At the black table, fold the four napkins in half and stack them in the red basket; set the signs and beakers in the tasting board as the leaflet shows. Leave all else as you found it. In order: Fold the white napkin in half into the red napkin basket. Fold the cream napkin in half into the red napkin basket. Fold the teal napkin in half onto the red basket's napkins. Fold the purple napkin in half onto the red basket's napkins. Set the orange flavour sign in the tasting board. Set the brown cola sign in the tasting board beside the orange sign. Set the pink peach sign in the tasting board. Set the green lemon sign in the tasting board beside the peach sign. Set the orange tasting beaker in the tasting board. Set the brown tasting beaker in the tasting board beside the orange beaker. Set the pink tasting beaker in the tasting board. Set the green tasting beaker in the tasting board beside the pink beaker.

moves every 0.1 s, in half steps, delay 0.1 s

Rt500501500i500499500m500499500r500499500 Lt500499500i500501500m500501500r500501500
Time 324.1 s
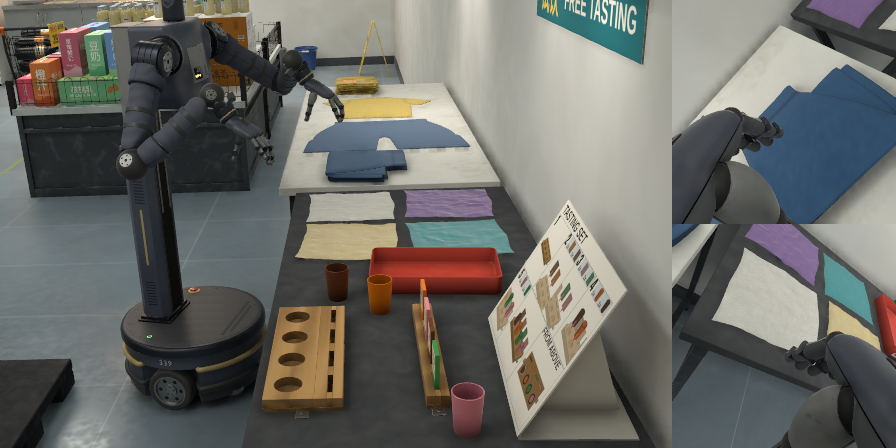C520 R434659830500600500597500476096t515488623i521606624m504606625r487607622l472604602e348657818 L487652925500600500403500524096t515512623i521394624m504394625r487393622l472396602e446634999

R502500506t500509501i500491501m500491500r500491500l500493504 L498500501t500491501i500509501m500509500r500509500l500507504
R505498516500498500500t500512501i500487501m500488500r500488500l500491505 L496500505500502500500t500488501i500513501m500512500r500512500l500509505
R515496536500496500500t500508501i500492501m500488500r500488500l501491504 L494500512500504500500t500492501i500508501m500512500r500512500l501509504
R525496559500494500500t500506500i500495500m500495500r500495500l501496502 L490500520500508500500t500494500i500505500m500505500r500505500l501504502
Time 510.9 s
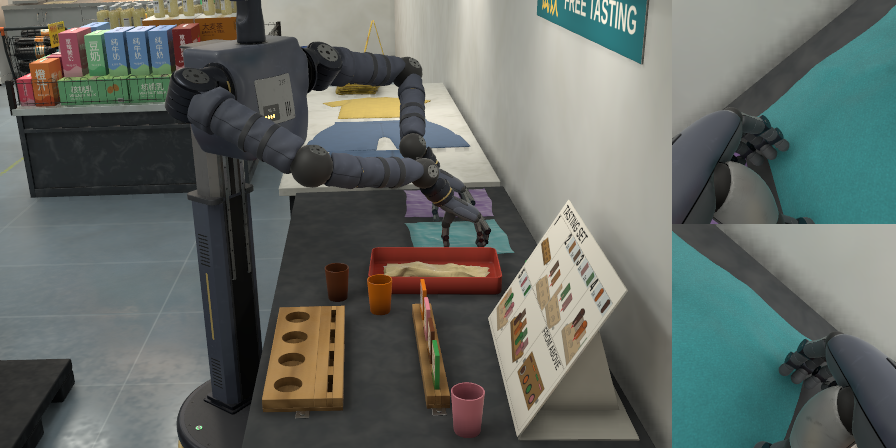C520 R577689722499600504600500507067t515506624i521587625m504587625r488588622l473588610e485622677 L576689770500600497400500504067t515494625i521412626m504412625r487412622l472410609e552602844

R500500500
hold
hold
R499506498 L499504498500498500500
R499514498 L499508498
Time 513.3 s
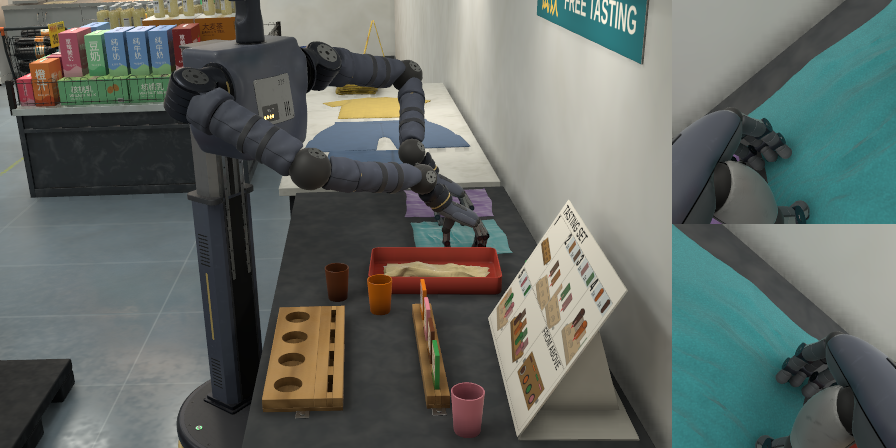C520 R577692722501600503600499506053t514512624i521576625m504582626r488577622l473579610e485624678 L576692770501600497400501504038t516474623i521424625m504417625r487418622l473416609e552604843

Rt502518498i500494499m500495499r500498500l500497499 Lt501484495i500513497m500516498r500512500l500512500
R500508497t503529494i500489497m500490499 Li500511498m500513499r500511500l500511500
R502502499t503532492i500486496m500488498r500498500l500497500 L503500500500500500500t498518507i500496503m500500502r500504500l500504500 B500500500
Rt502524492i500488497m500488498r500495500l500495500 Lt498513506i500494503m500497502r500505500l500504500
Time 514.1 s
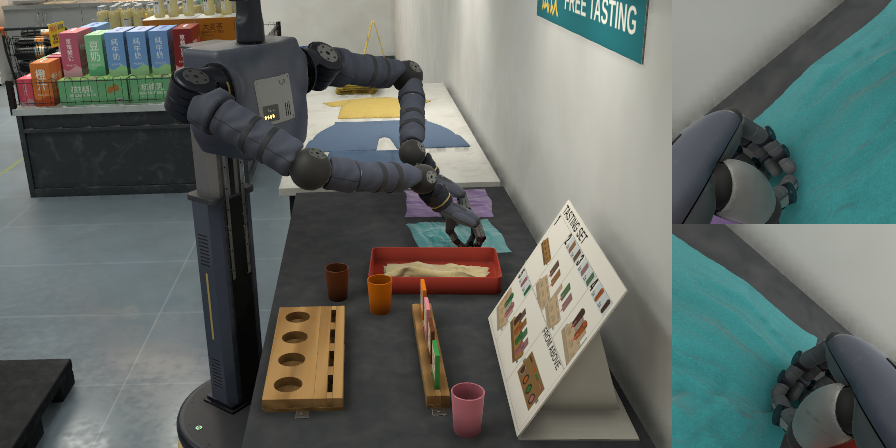C520 R577692722500600504600499506000t517547617i520557622m504565622r488565622l472567609e485625678 L576693770501600497400501504000t517453618i521442623m504435623r487436622l472433609e552604843

R502496499t499469506i501521503m500516503r500517500l500514500 L500496500t499531507i500484503m500482503r500486500l500485500
R500494497500498500500t499464505i501528503m500522502r500525500l500523500 L497494500t499540505i500475502m500471502r500479500l500477500
R502492499t500472502i500525501m500519501r500520500l500518499 L500494500500498500500t499530501i500469499m500471500r500477500l500479498
R502492499500498500500t499481501m500515500r500513499l501511498 L500494500i500480499m500472496r500485500
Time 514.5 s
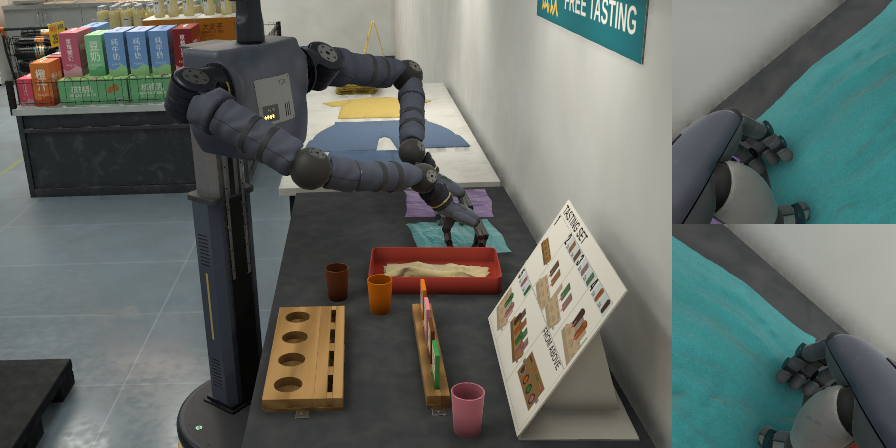C520 R577692722500600504600499507055t516513624i521582626m504583626r488585622l472587610e485624678 L576692770500600497400501504054t515486625i521421626m504414626r487418622l472413610e552604843

R502492499m500508499r500506499l500506498 L500492500m500491499r500492500l500495498
R500492497500498500500t500497499 L497492500i500499500m500503500l500498499
R500492500l500502499 L497492500500498500500m500509502
R500494500 L500492500m500506501
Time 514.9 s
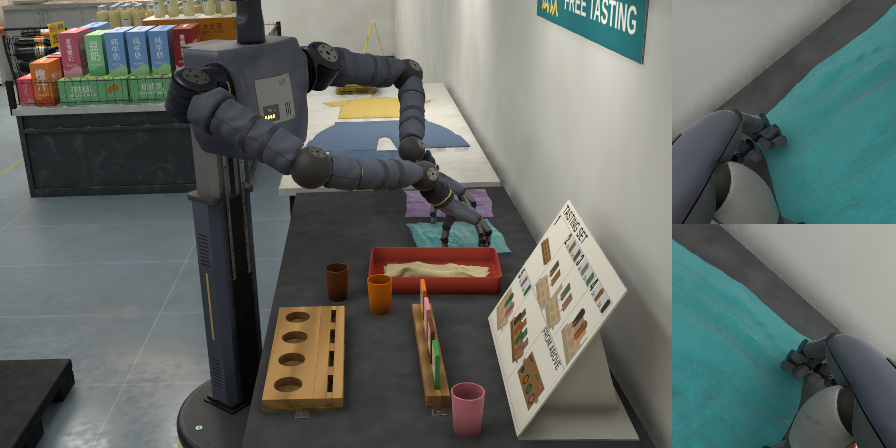C520 R577690721500600504600500508080t515500625i521594626m504594625r488594621l472595607e485623677 L576690770500600497400500503082t515500625i521405625m504402624r487406622l472406608e552603843

R500496500
Li500501500
R500500500 Lm500501500
hold
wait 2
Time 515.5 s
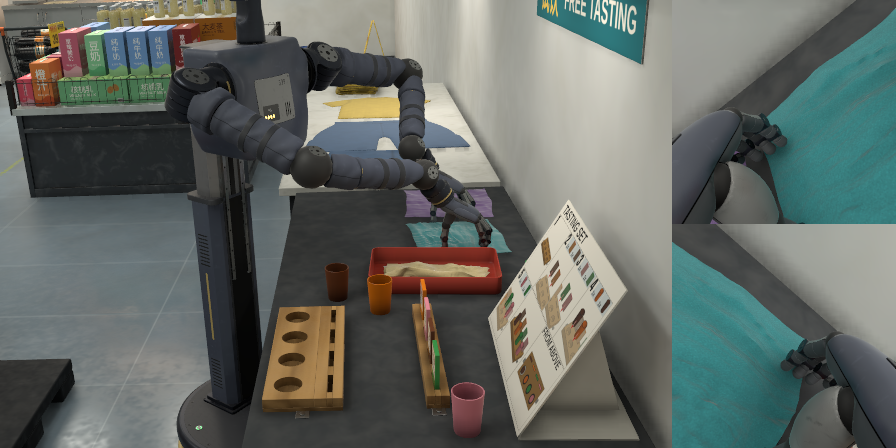C520 R577689721500600504600500508080t515500624i521594626m504594625r488594621l473592608e485623677 L576690770500600497400500502079t515500625i521406625m504406625r487406622l473407608e552603843

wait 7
R500500500500496500500 L493500501500498500500
R503500500 L487500500500496500500
R504502502500496500500 L483500498498496501500
R504502502500494500500 L483500498498496501500
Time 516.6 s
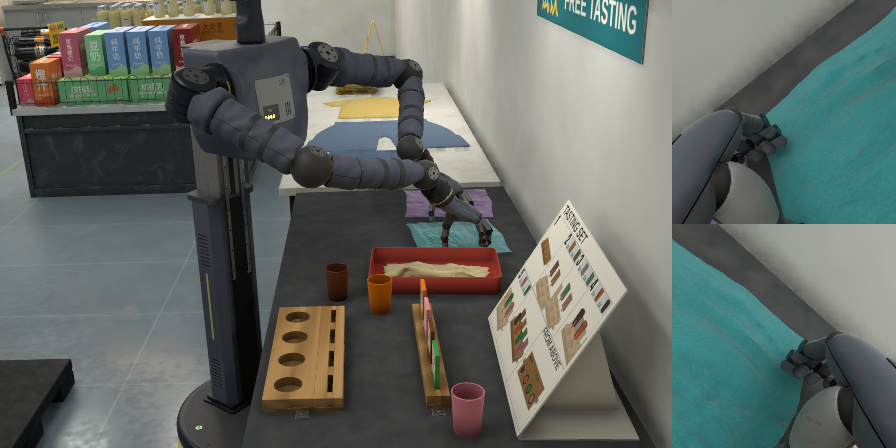C520 R578689722500600504599500510080t515500624i521594626m504594625r488594621l473592608e485623677 L574690770500600497400500500079t515500625i521406625m504406625r487406622l473407608e552603843

R502502503500494500500 L484502499500496500500
R503500500500496500500 L484502499500496500500
R503500500 L490500500500496500500
R500500500 L497500500
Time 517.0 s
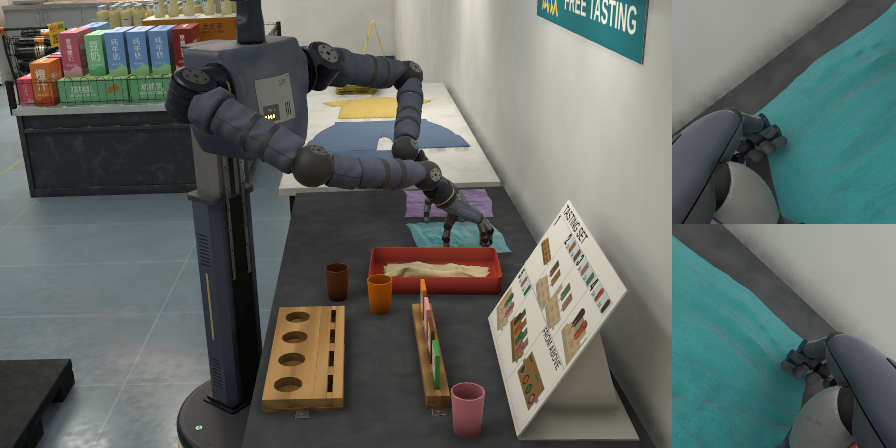C520 R578690722500600503599500514080t515500624i521594626m504594625r488594621l473592608e486623678 L571690770500600496400500497079t515500625i521406625m504406625r487406622l473407608e552604843

hold
hold
R500502500
R500508500 L500504500
R498514501 L500510500
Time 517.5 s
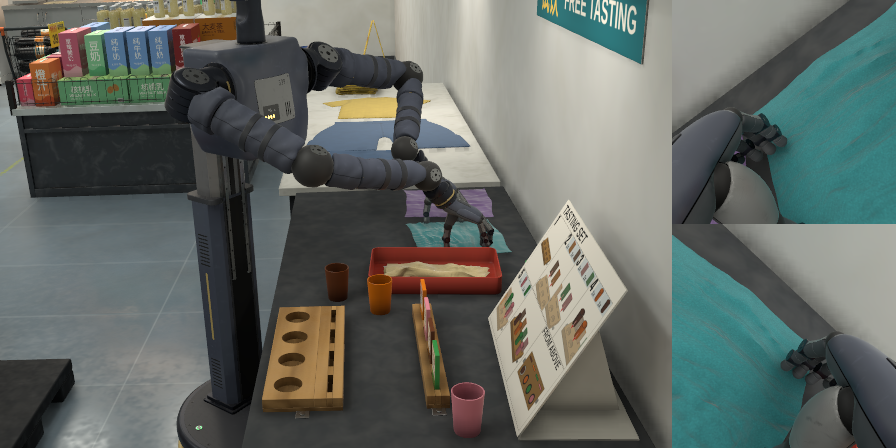C520 R578690722500600504599500514080t515500624i521594626m504594625r488594621l473592608e486623679 L571690770500600496400500497079t515500625i521406625m504406625r487406622l473407608e552604843

R500518500 L500514500
R500518500 L500510500
R498516501
R497514500m500501501 L500500500
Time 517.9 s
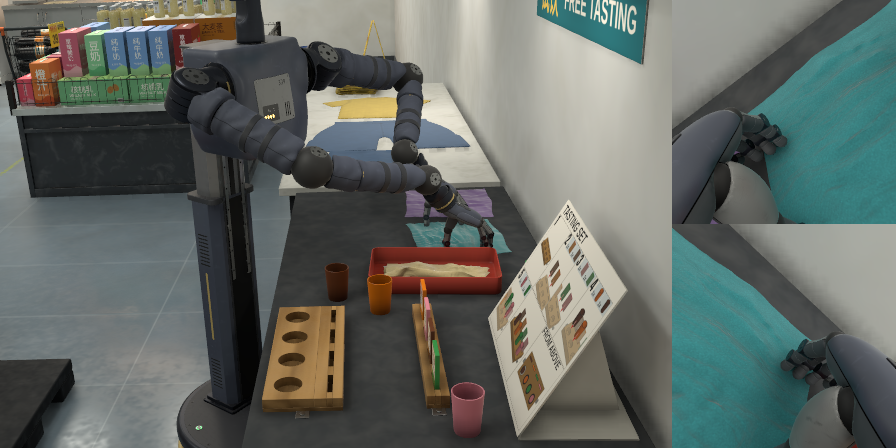C520 R578692722501600504599499514080t515499624i521594626m504593624r488594621l473592608e486624680 L571692770500600496400500497079t515500625i521406625m504406625r487406622l473407608e552606842

R499512498 L502502499
R499510498t500501501
Rm501502502 L502504499
hold
Rt501501500 L502504499501502502500
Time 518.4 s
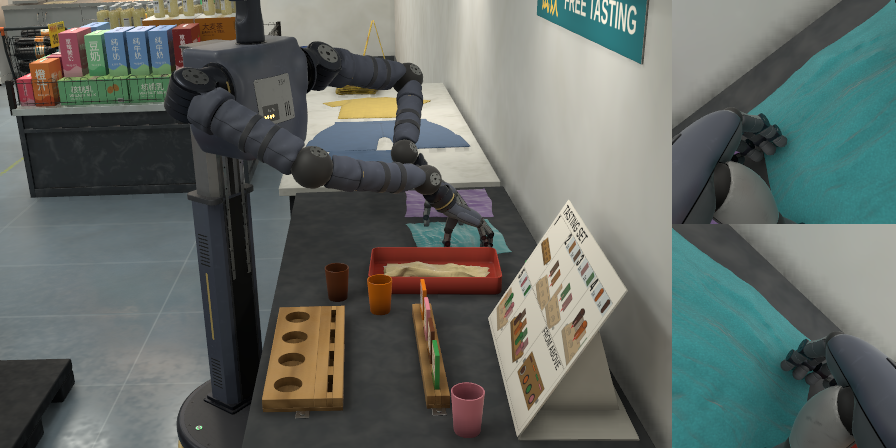C520 R579692722501600503599499514079t515499624i521594626m503593625r488594621l473592608e486624680 L571692770501600496400501496079t515500625i521406625m504407625r487406622l473407608e552606842

hold
Rt500502500m501499500r500495500l499498501
Rt500506501i500498500m500498500r500494500 Lm500499501
Rt500507501m500497500 Lt500497500i500506501m500504501r500503499l500505501
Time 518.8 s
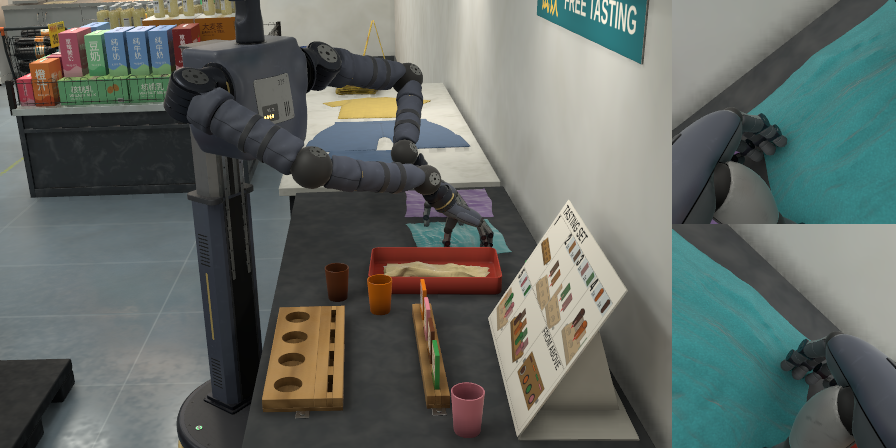C520 R578692722501600503599498514079t515500624i521594626m504593625r488593621l473592608e486624680 L571692770501600497400501497079t515500625i521406625m504407625r487406622l473407608e552606842

R497510500t500510501i500496500m500496500 Lt500496500m500505501l500506501
R499508498 Lt500496500i500506500m500505500r500504500l500505501
Rt500510500 Lt500496500m500505500r500506500l499501499
Ri500499500r500499500l500499500 Lt500496500i500503500l499498499
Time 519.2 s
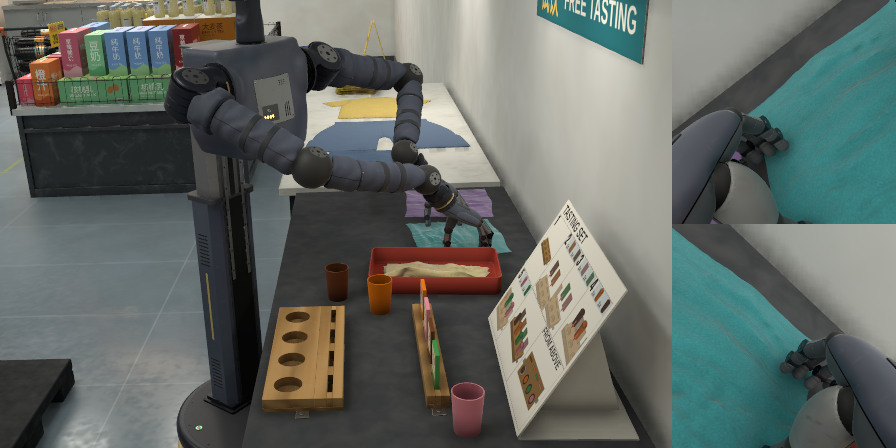C520 R578692722500600503599499514075t515502625i521590626m504593625r488588621l472591609e486624680 L571692770501600497400501497072t515497625i521412626m504408625r487409621l474416611e552606842

Rt500509500i500498500m500495500 Lt500496500i500505500m500505500r500505500l499497498
Rt501509500i500497500m500494500r500498500l500498500 Lt500496500r500505500
Rm500493500r500497500l500498500 Lt500496500i500504500r500505500
R500510500t501509500i500498500l500498500 Lt500496500i500505500m501505500r500505500l499492498
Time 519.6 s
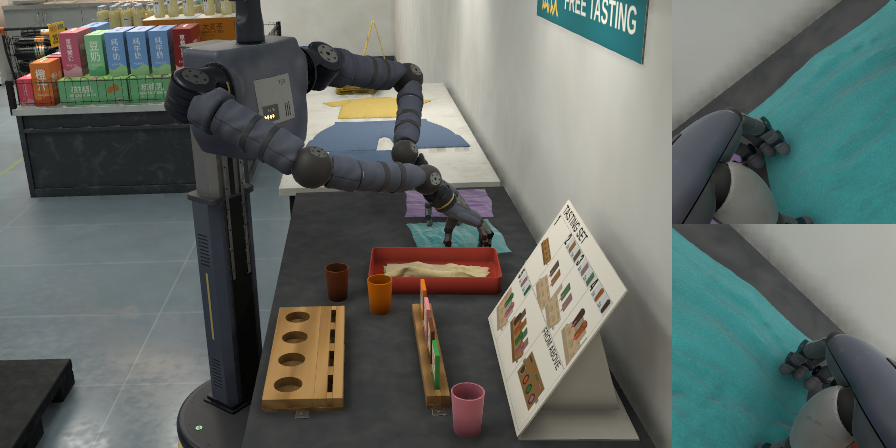C520 R578692722500600503599499514070t515505625i521588626m504592625r488587621l472589609e486624680 L571692770501600497400501497064t515492625i521418625m503409625r487416621l474418611e552606842

Rt500509500i500498500m500494500r500497500l500498500 L498506501t500496500i500505500m501500500r500505500
Rt500510500i500498500m500494500l500498500 Lt500496500i500505500r500505500
R499508498i500498500m500494500r500498500l500498500 Lt500496500i500505500r500505500
Rt501510500i500498500m500494500r500498500l500498500 L500504500t500495500i500505500r500505500
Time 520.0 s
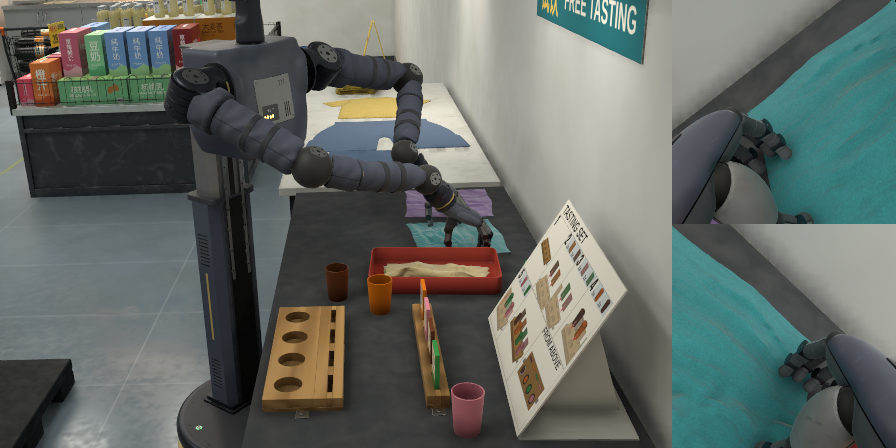C520 R578692722500600503599499514066t515507625i521585626m504589625r488584621l472586609e486624680 L571692770501600497400501497059t515490625i521423626m504409625r487423621l472410609e552606842

R502510499t501510500i500498500m500494500r500498500 Li500505500r500505500
Ri500498499r500498500l500498500 Li500506500r500505500
Rt501510499i500498499m500495500r500498500 Lt500496500i500506500r500505500
R499508498t501511499i500498500m501495500r500498500l500498500 L502506499t500496500i500506500r500505500
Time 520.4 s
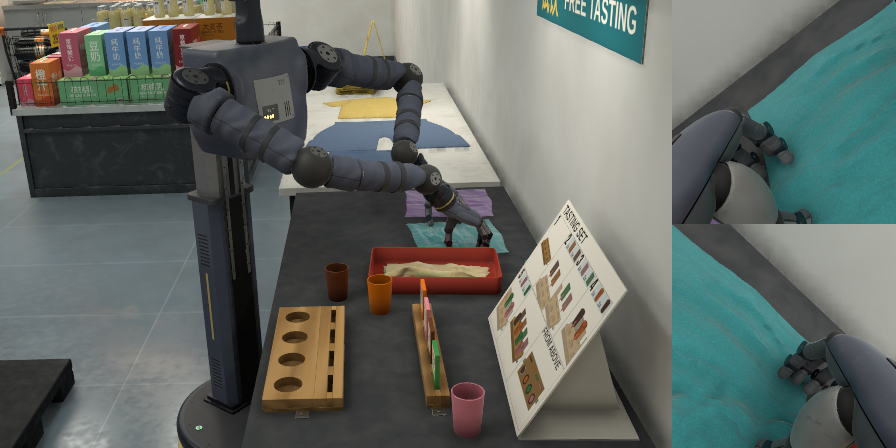C520 R578692722500600503599500514061t514508625i521583626m504586625r488582621l472583609e486624680 L571692770500600497400500497053t515487625i521430626m504408625r487429621l472410609e552606842

Rt501511499i500497500m501494500r500497500l500498500 Lt500496500i500506500r500505500
R499510498t501509499i500496500m500492500r500496500l500496500 Lt500495500i500507500r500505500
Ri500496500m500491500r500496500l500496500 L500504500i500508499r500505500
Rt500508500i500496500r500496500l500496500 Lt500495500i500503499r500505500
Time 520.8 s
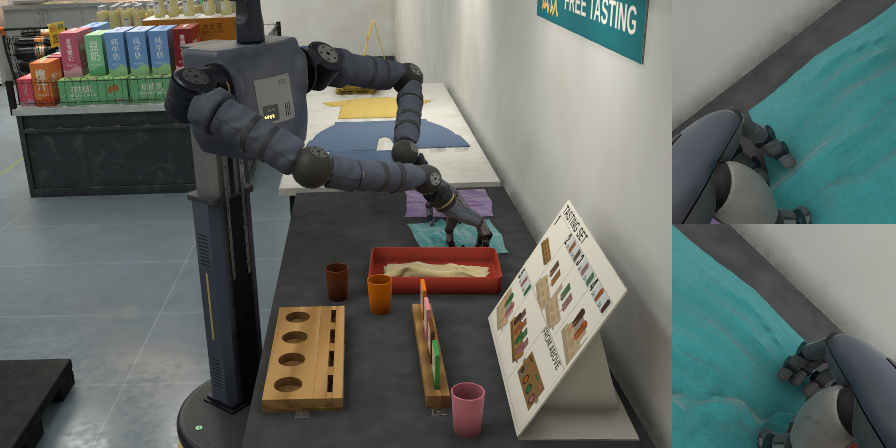C520 R578692722500600503599499514051t515516624i520579625m504584625r488578621l472580609e486624680 L571692770501600497400501497048t515484625i521434626m504409625r487435622l472410609e552606842

Rt500506500i500497500m500491500r500496500l500497500 L497506500t500495500r500505500
R496510498500500503500t500506500i500497500m500491500l500497500 Lr500505500
Rt500506499i500496499m500492499r500496500l500496500 Lt500495500r500505500
Rt500506499m500491499 Lt500494499r500505500
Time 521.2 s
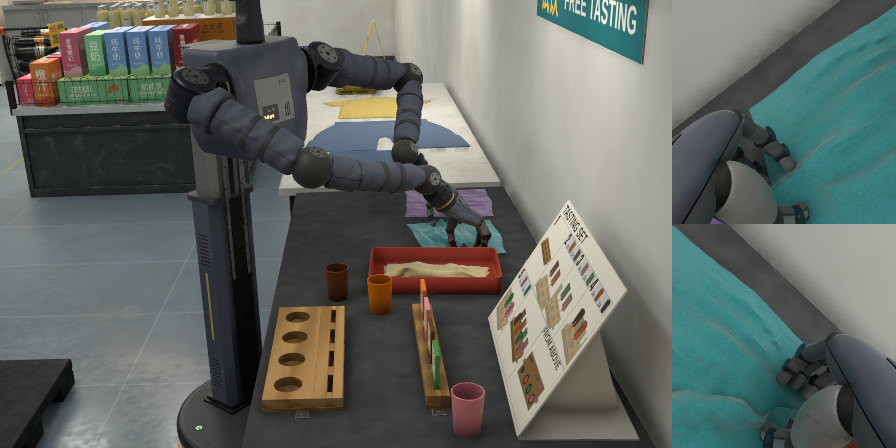C520 R578692723501600503599499514041t516522624i520575625m504580625r488573621l472576609e486624680 L571692770500600497400500497043t515480625i521437625m504408625r488441622l472410609e552606842

Rt500505499i500497500m500491499r500497500l500497500 Lm500501500r500505500
Ri500498500r500498500l501498500 Lt500494499r500505500
Ri500498500r500498500l501498500 Lt500496500r500505500
Rt500503500i500498500m500493500r500498500l500498500 Lr500506500
